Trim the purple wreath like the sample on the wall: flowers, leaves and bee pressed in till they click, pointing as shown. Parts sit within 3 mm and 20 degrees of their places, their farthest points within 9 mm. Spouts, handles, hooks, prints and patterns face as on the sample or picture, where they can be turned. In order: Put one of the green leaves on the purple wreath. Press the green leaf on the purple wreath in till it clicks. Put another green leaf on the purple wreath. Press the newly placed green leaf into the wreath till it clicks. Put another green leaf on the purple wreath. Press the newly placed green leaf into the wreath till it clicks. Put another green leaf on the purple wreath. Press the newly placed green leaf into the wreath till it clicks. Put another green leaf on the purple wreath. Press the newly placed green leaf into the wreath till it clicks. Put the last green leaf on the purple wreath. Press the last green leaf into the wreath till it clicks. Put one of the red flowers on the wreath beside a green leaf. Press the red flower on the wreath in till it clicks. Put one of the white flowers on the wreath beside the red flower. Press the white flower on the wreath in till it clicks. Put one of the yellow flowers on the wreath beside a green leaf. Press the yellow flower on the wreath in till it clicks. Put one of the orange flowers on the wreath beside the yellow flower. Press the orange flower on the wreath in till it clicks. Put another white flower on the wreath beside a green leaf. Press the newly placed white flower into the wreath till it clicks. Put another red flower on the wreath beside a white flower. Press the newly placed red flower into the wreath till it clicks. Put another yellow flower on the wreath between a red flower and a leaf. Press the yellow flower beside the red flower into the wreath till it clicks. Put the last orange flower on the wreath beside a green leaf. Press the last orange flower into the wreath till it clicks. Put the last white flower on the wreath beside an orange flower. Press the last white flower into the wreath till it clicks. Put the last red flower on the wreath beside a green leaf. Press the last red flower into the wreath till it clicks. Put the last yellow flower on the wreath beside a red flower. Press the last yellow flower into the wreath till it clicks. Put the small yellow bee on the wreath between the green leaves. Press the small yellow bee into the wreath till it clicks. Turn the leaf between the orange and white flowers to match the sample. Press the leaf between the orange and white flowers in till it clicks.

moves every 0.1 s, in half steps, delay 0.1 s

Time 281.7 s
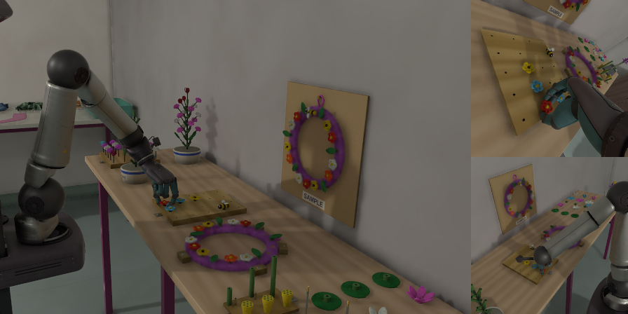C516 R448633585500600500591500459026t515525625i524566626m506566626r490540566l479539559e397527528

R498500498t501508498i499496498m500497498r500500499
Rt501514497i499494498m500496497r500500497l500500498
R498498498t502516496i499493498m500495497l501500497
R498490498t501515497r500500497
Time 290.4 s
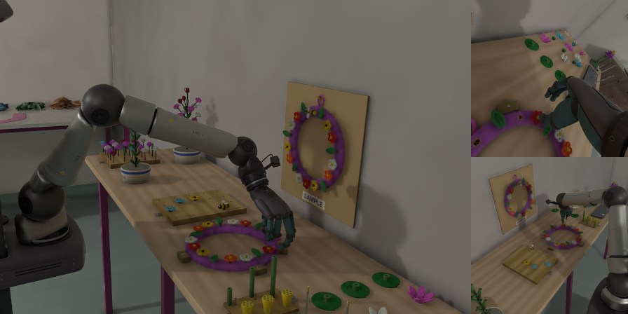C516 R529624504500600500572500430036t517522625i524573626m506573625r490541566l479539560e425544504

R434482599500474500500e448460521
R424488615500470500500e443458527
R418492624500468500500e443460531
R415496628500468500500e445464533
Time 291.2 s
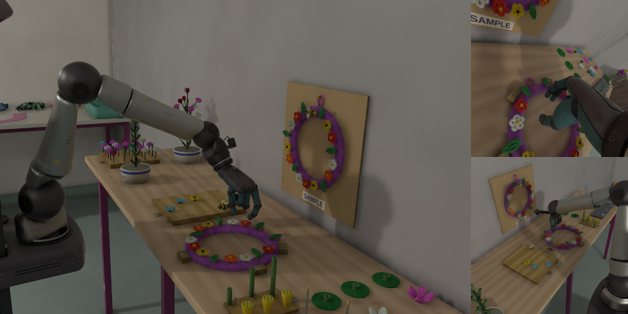C516 R507621539500600500589499455038t516521625i524573626m506573625r490541566l479539560e409532512

R413498628500466502500
R415498628502466502500
R415500628502468502500
R415502628500468500500
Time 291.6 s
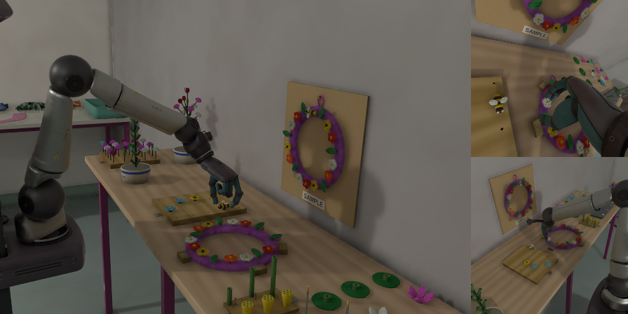C516 R494621559500600500596500472038t516521625i524573626m506573625r490541566l479539560e403529517

R415502628500466500500e494496522
R416504626500466500500
R422506619502468500500
R430510607502472500500
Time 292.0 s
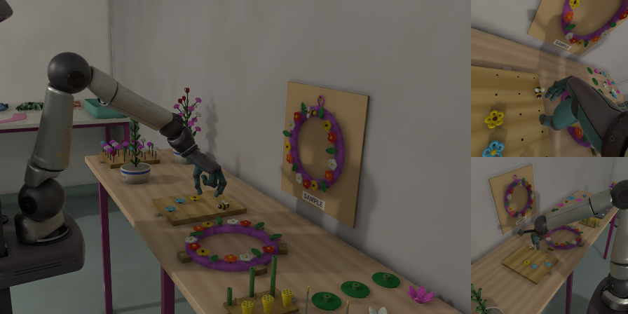C516 R481621579500600499599500489038t516521625i524573626m506573625r490541566l479539560e401528521

R442512587502478500500
R455512565500482500500
R471510541
hold
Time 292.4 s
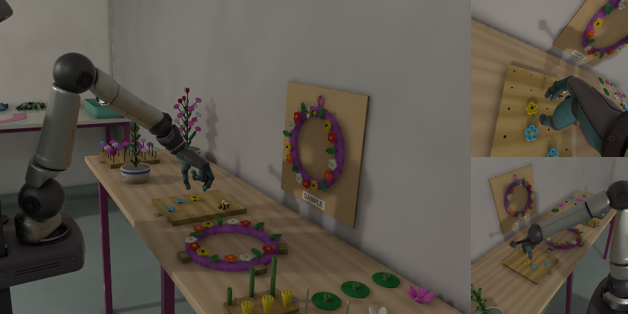C516 R472623595501600500600499503038t516521625i524573626m506573625r490541566l479539560e403528525

hold
hold
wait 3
R500498496
hold
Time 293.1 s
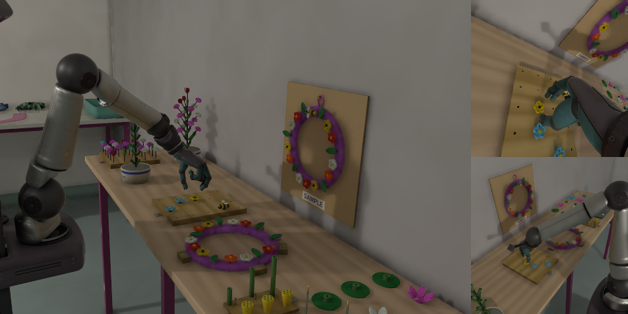C516 R470624597500600500600500505038t516521625i524573626m506573625r490541566l479539560e404529526

hold
hold
hold
R504518500500496500500e520508496
R506536502500494500500
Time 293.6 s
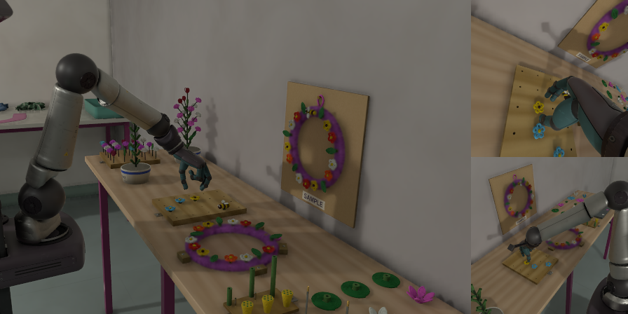C516 R470624597500600500600500506038t516521625i524573626m506573625r490541566l479539560e404529526

R508552504500490500500
R506554502500490500500t499507500i500494500m500495500
R502540500
R500526500t500507500i500494500m500495500
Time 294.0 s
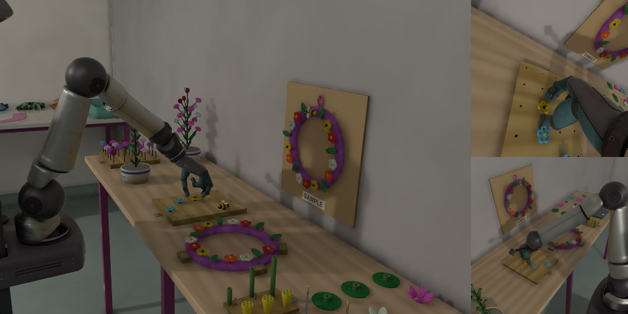C516 R471631598500600500599500510032t515524625i524570626m506571626r490541566l479539560e409531526

Rt500502500i500493500m500495500
Rt500501499i500498500m500495500
Rm500497500
R498500498t501510498i499496499m500499499r500500499
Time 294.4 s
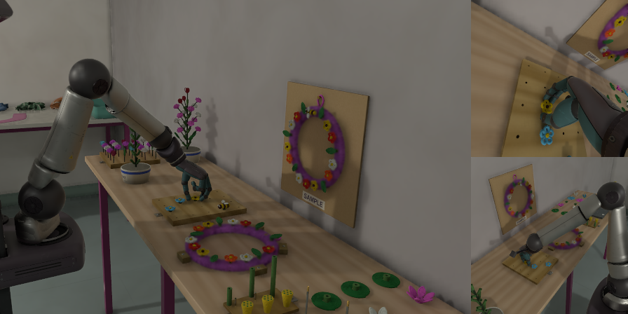C516 R471633598500600500599500511027t515525625i524567626m506566626r490541566l479539560e411532527

Rt501515497i499493498m500497498r500500497l500501498
R498498498t502516496i499492498m500496498l501500497
R500490498t501513497i499493498r500500497l501501497
R500480498r500500497l501501497
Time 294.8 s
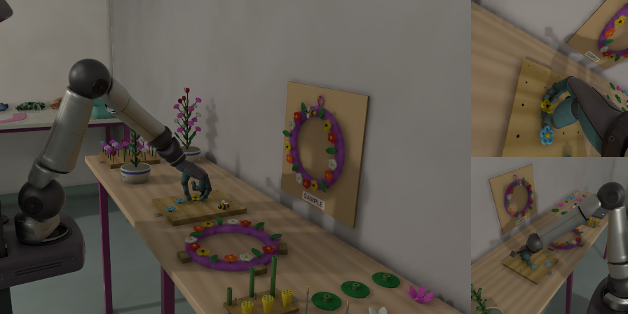C516 R471633598500600500599500511025t515527625i524566626m506567625r490541564l479539558e411532527

R500466498i499492498r500500497
R500454496r500500497l500500498
R510446484500502500500t502513497m500495498r500500497l500500498
R521444466500504500500i498492498l500500498e468488475
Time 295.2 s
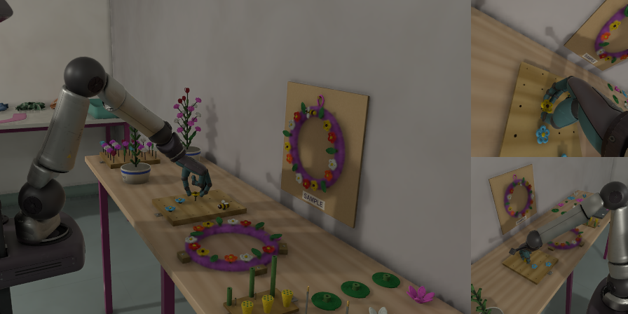C516 R471630598500600500599500511025t514527625i525566626m506567625r490541561l479540555e408531526

R539448443500508500500r500501497l500501498
R554456421500512500500t502514497l500501498
R568466401502516500500
R578478387502520500500r499501499l500501499
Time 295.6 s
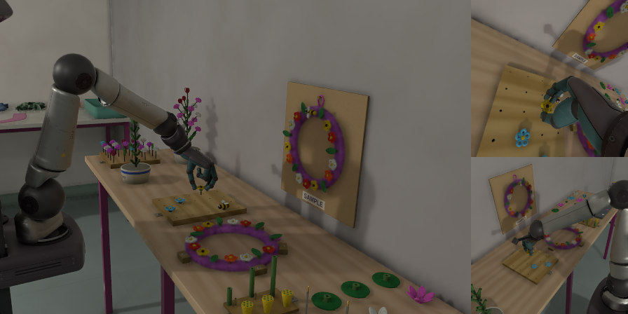C516 R477621589500600500600500507025t515527625i524567626m506566625r490541557l479541552e403529522

R584488378500520500500t501515496m500495498r499501499e501504466
R586494374500522500500i499491497e513508464
R587496372500520500500r500501499e521512462
R587498372500522500500e525514462
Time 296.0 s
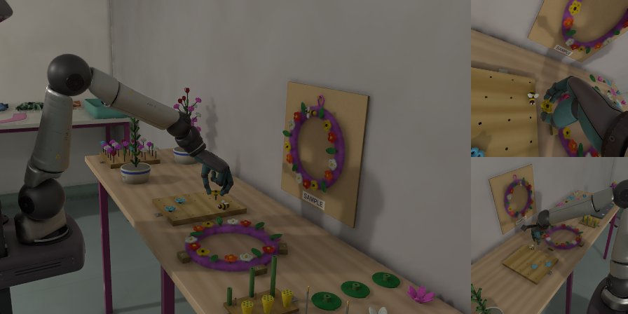C516 R491619571500600500600500496024t515527625i524566626m506567625r490542556l478542551e402529517

R589498372500520498500e529518463
R589500372500522498500e535522463
R586500374500522498500e539524461
R587502372498522500500
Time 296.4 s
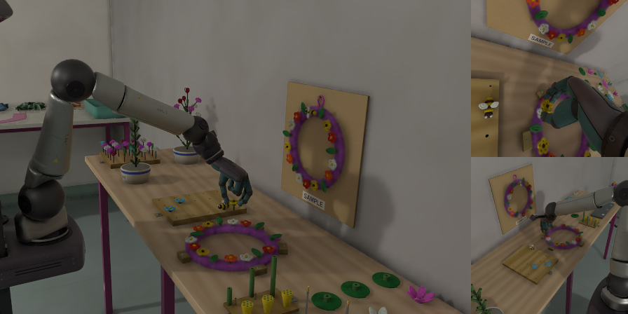C516 R505619551500600500599500484024t514527625i525566625m506567625r490543556l478542551e406531511

R586504374498520500500
R586510374498520500500
R580514382500520498500
R572516393500518498500e547540465
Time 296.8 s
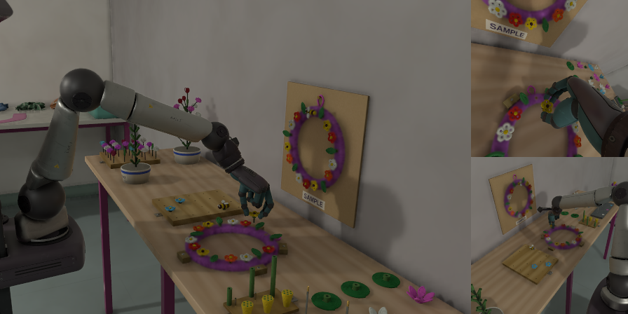C516 R519620531500600500596500473024t514527625i525566625m506567625r490543556l478542551e414536505

R558520413500514498500
R543520433500512500500
R527516459t503515496i498491498m500494498
hold
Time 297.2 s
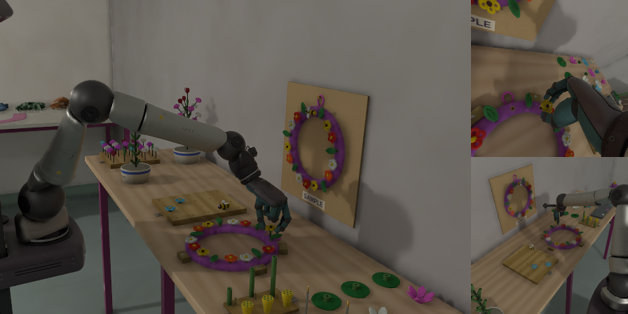C516 R528623518500600500594500466024t514527625i525566625m506567625r490543556l478542551e420542500

hold
hold
hold
hold
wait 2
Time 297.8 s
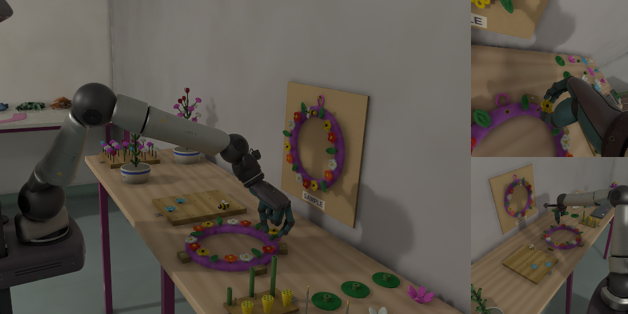C516 R529624516500600500594500465024t516527625i524567626m506567625r490543556l478542551e422543499

R496496502
hold
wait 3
R498510500t500515496
R498520498
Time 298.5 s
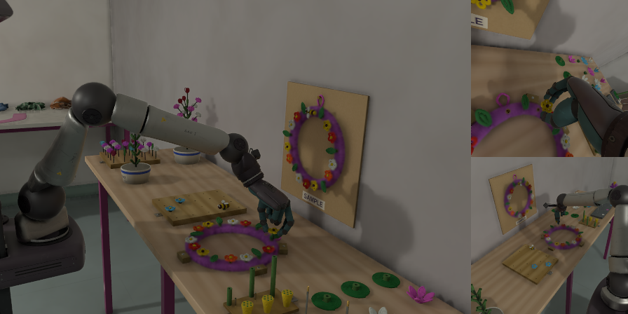C516 R529624516500600500594500465024t516527625i524567626m506567625r490543556l478542551e422543499

R498528498
R498526500
R498522502
R498518500
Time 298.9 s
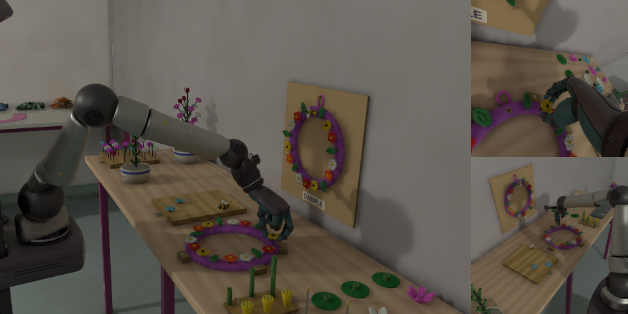C516 R529628516500600500594500465024t514527625i524567626m506567625r490543556l478542551e423544499

R498512500
hold
hold
hold
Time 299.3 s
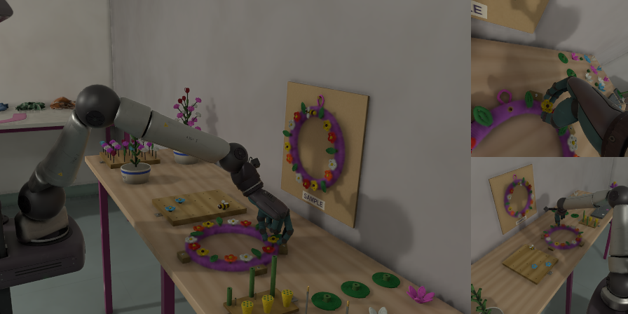C516 R529630516500600500594500465024t514527625i524567626m506567625r490543556l478542551e423544500

hold
R498504500
R498510500t502511497i499493498m500496499
R498512500t501504499i500498499m500498499
R498510500t500499500i500501500m500501500
R498506500t500497500i500503500m500503500
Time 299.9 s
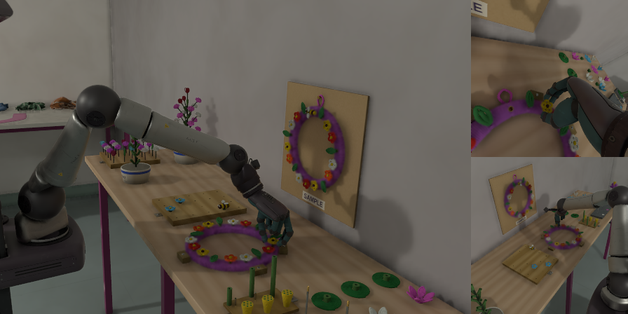C516 R529631516500600500594500465025t515527625i524567626m506567625r490543556l478542551e424544500

Rt500495500i500505500m500505500
R498496500t500494500i499506500m500507500r500500503l501498502
R498490500t500496500i499503500m500503500r500499504l500499503
R498478500t500499500r500498507l501498506
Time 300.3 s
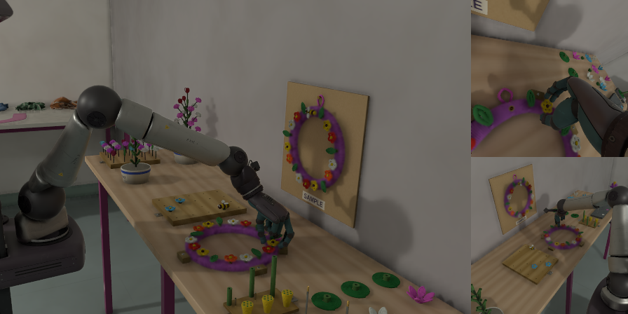C516 R529632516500600500594500465035t515522625i524572626m506572625r490543557l478542552e424544500

R500472498r500499504
R516474492r500501503l500500503e504508490
R532482487r500500502l500500502e518520486
R536494485r500500502l500500502
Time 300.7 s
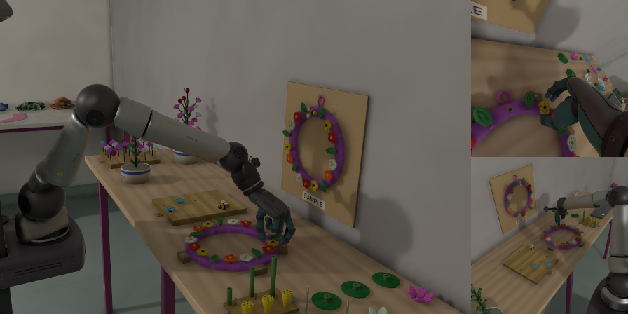C516 R529629516500600500594500465037t515521625i524573626m506573625r490541563l479540557e423544500

R530502487
R516512492r500499501
R508520496r500499501
R502526498
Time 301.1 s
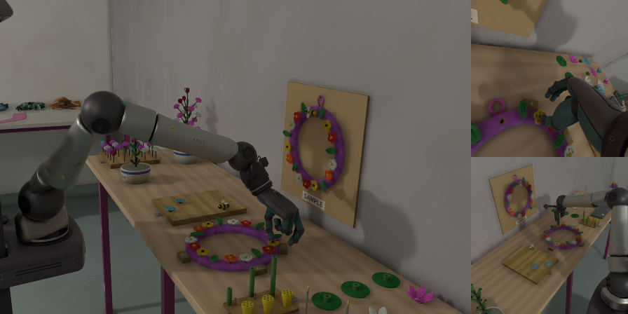C516 R534628514500600500594501465037t515521625i524573626m506573625r490541565l479540559e427548498

R498532498
R498532498t501503500r500500501
Rt502503500
R498532498t502503500
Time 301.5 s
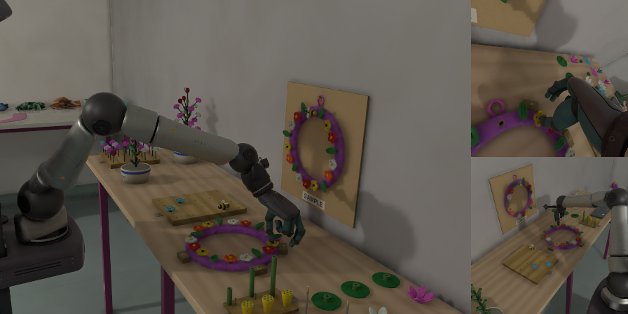C516 R535629514500600501594500465039t514519624i524573626m506573625r490540566l479540559e428548498

Rt503504500
R498532498498500498500
hold
Rt503505500
R498528498t504505500
R498512498
R498494498
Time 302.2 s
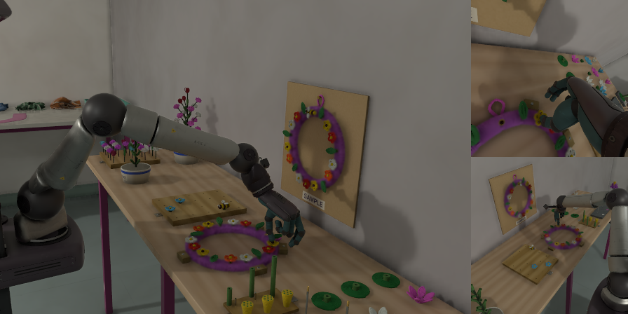C516 R535629514499600501594501465038t514520624i524573626m506573625r490540566l479540559e428549498

R500478498t504505501
R500464500498500496500t504500501i500504500m500504500
R494456508498492496500t501496500
R486458518500480498500t498494500m500504500e478488486
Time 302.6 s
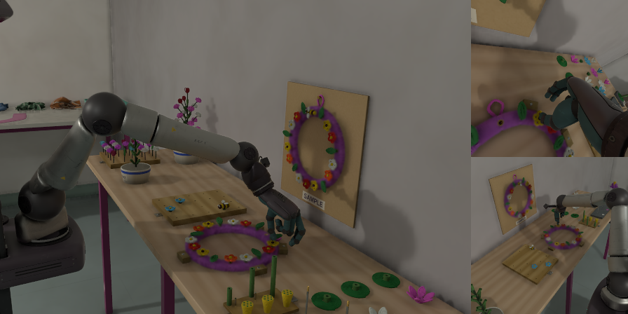C516 R535628514499600500594501465035t518523625i524574626m506573625r490540566l479540559e427548498

R477468532500466498500t497495500e475492473
R471476545500452500500e475498462
R465482557500440500500e475504454
R459488565500430500500e479514446
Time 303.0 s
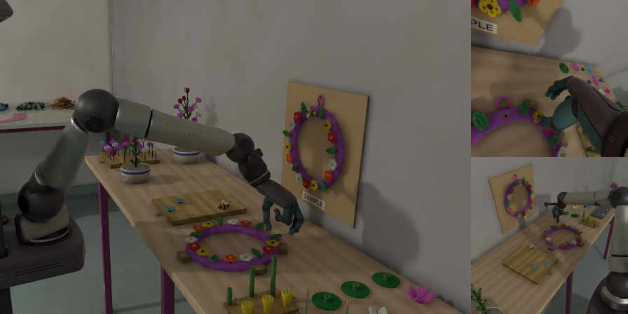C516 R533623517500600500597500476044t516518625i524577626m506577625r490540566l479540559e424546495

R457492571500426500500e485524438
R455496573502422500500e493536434
R455496575502422500500e503548434
R455498573502420500500e511558436
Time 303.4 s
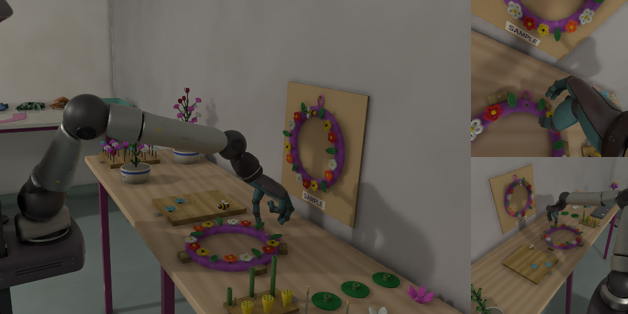C516 R527621528500600499598500517045t515517625i524577626m506577625r490540566l479540559e421549487

R455498575502420500500e519564442
R455498573500420500500e529568453
R455498573500422500500e537570463
R455498573500422500500
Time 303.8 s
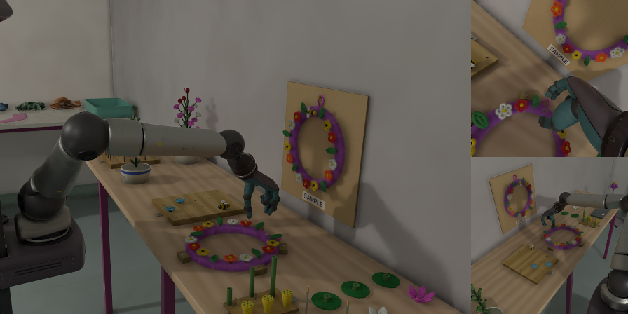C516 R520621540500600500582501557045t515517625i524577626m506577625r490540566l479540559e423558478

R455498573502422500500
R455498575502420500500
R455498575502420500500
R453498575500420500500
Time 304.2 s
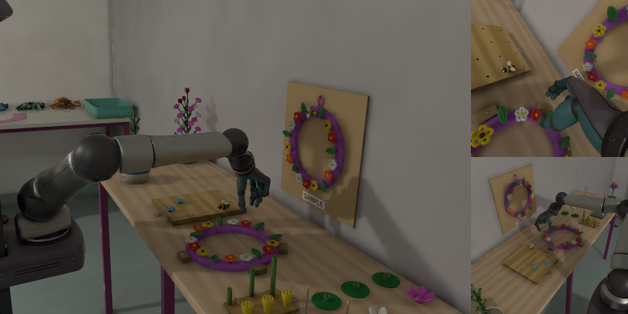C516 R513621552500600500551500586045t515517625i524577626m506577625r490540566l479540559e430568475

R455498575500422500500e559556533
R455500575500422500500
R455502573500422500500
R455504573500422500500
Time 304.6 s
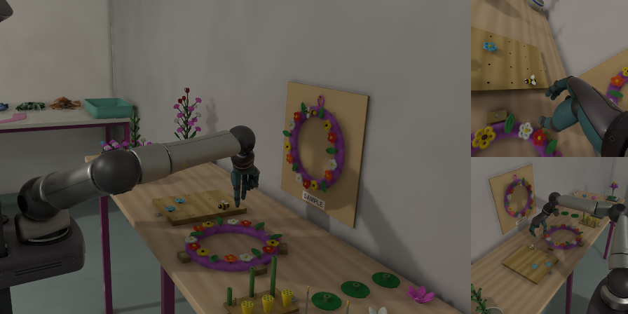C516 R506621563500600500511500599045t515517625i524577626m506577625r490540566l479540559e439576479

R457504569500428500500
R461506563502434500500
R467508551500446500500
R475508538500458500500
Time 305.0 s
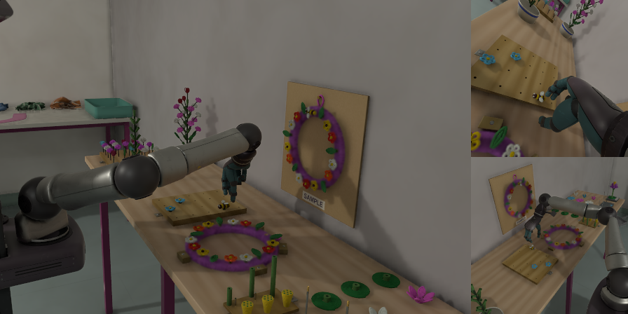C516 R500621574500600500471500596045t515517625i524577626m506577625r490540566l479540559e448582489

R484506524500474500500
hold
hold
hold
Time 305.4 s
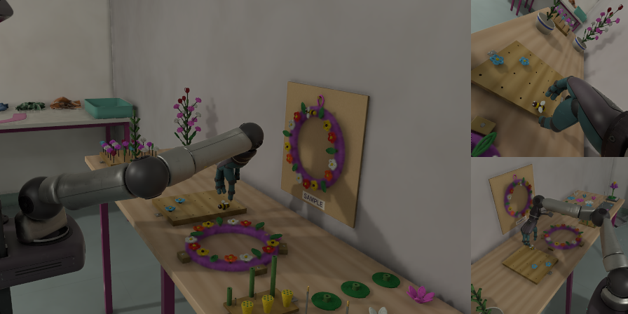C516 R497623579500600500454500589045t515517625i524577626m506577625r490540566l479540559e451583495

hold
R494518504e506518498
R490536506e506524494
R490552506500498500500
R492552504t500507500i500494500m500495501
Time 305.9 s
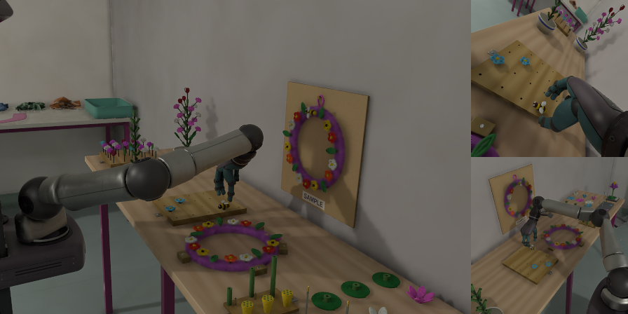C516 R496625580500600500453500588045t515517625i524577626m506577625r490540566l479540559e452585494

R496540502m500495501
R496524500i500494500m500495500
R498510500t500506500i500494500m500494500
R498504500t500505500i500494500m500494500
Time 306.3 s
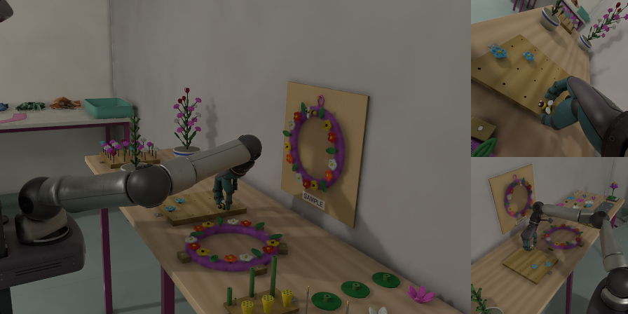C516 R495632580500600500452500588034t515523625i524571626m506573626r490540566l479540559e452588493

Rt500505500i500494500m500494500
Rt500505500i500494500m500494500
Rt500505500i500494500m500494500
Rt500505500i500494500m500494500
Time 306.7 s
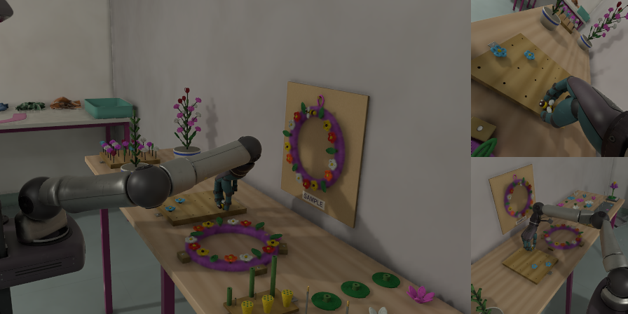C516 R495633580500600500453500588023t515528625i524565626m506566626r490540566l479540559e452589493

Rt500506499i500493499m500494499
Ri500497499m500497499
Rt501511496i499495498m500495497r500500498l500500499
Rt501517494i498493497m499492496r500500497l500500497
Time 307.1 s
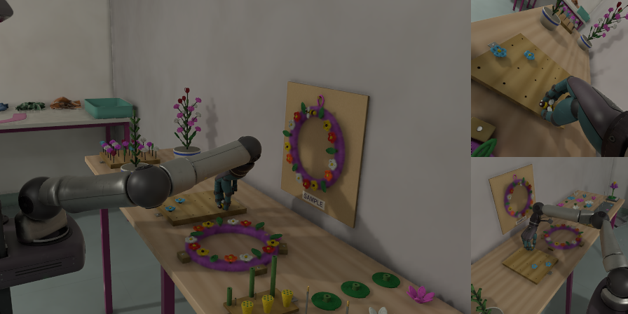C516 R495633581500600500452500588015t515531625i524560626m507562626r490540566l479540559e452589493

Rt501517494i498491497m499490496l501500497
Ri498490497m499490496r500500497
Rr500500497l501501498
R498496498l500500498
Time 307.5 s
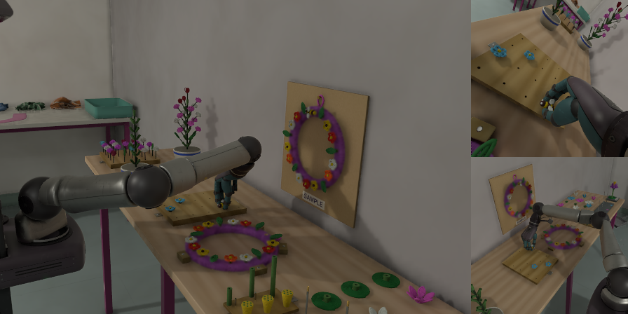C516 R495633581500600500452500588012t515534624i524560626m506562626r490540563l479540556e452589493

R498490498r500500497l500500498
R498480498l500500498
R500466500r500500497l500501498
R500456498
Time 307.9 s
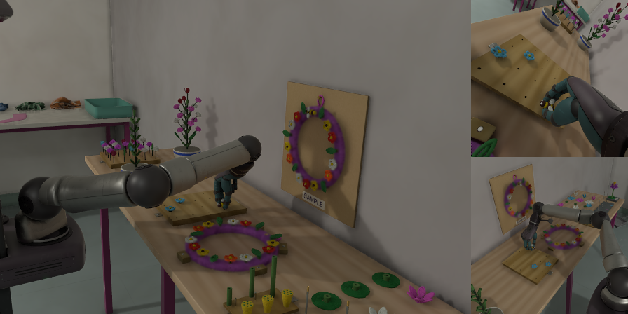C516 R495632580500600500452500588012t515534624i523560626m506562626r490540560l479540554e452588493

R506448490500510500500
R510446480502520502500r500501498l500501498
R521452464502536502500
R531460451504550502500e467478451
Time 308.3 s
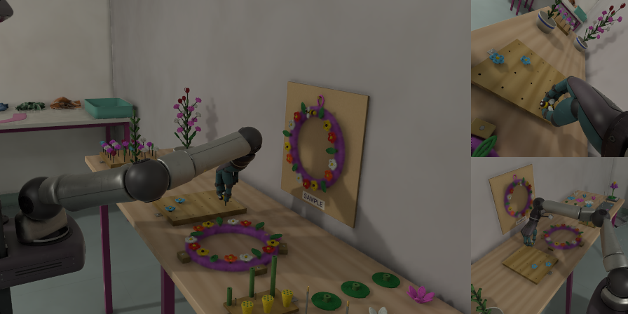C516 R496625579500600500456499590012t515534624i523559626m506561626r490540558l478541552e451584493

R539470439504564500500r499502499e457478437
R545480429504574500500
R549486423504580500500
R552494421504582500500
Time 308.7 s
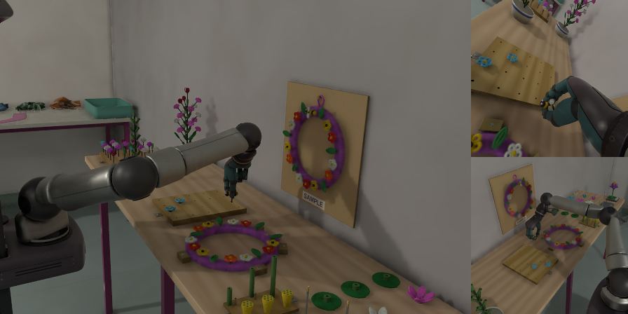C516 R502619571499600502485498599012t515534624i523559626m506561626r490542556l478542551e445581485

R552498421504582498500
R552498421504582498500e437456455
R552498419504582496500e439452465
R552500419504584496500e440446477
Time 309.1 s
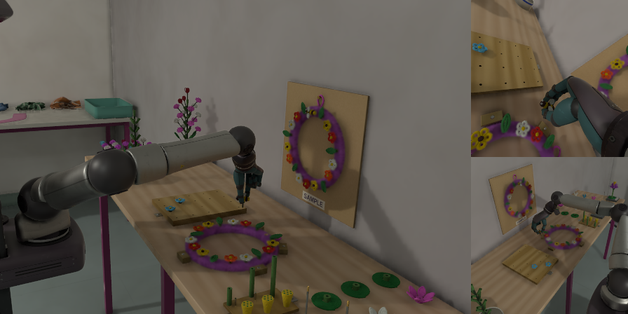C516 R510619559501600504529496596012t515534624i523559626m506561626r490543556l478542551e435574476

R550504421504584496500
R550508423502582496500
R545510427502576496500
R541512435502570496500
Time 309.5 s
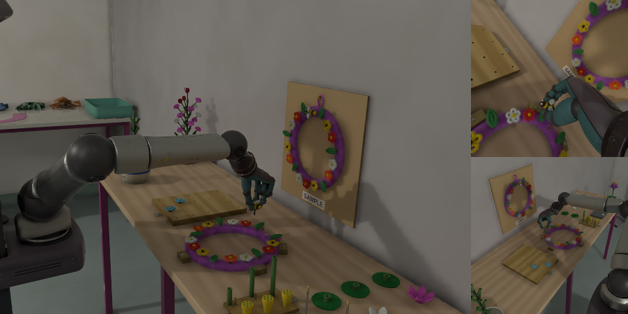C516 R519620546504600505568493573012t515534624i523559626m506561626r490543556l478542551e426565473

R533516445502556496500
R525516458502544496500
R515512474502528496500
hold
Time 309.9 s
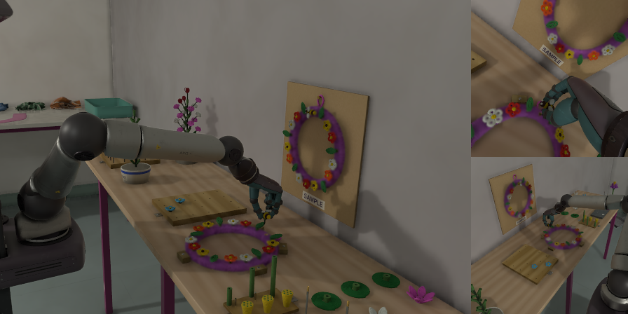C516 R525622537507600504588491546012t515534624i523559626m506561626r490543556l478542551e422556478

hold
hold
hold
R498510498498494500500
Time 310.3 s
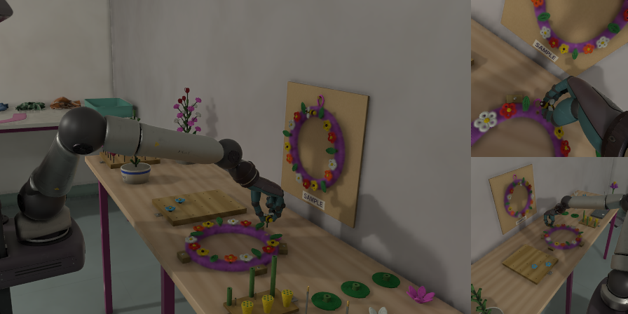C516 R526623535509600504591490540012t515534624i523559626m506561626r490543556l478542551e421554480

R498522496500490500500
R498528496500490500500
R498528498
R498522500
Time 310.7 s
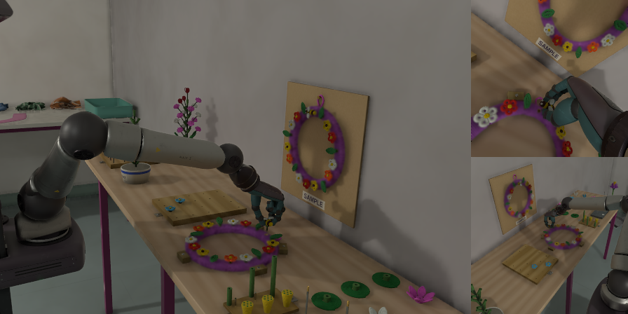C516 R526626535509600505589490544012t515534624i523559626m506561626r490543556l478542551e422556478

R498518502500498500500
R498512500e504510494
Re502508494
hold
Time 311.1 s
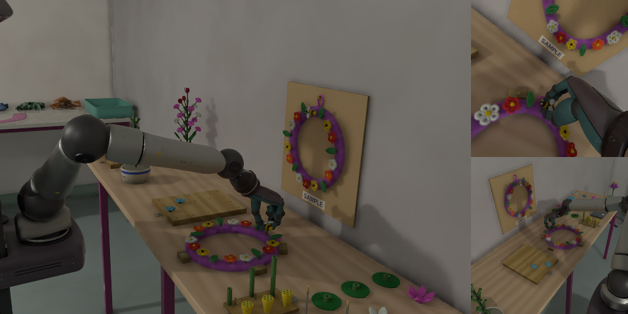C516 R526629535508600505589490545012t515534624i523559626m506561626r490543556l478542551e423558478

hold
hold
R498504502
R498510502t502511497i499493497m500493497
R498514502t501504499i500498499m500497499
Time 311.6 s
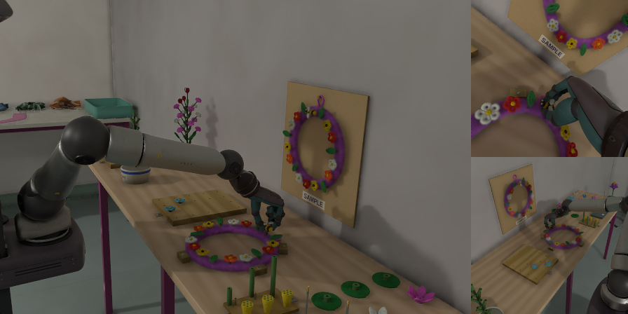C516 R526630535508600505589490545012t515534624i523559626m506561626r490543556l478542551e423558477

R496512500t500499500i500501500m500501500
R496506500498500502500t500497500i500503500m500503500
R498502500498500504500t500496500i500505500m500505500
R498498500496500506500t500483500i500518500m500516500r500500503l500498504
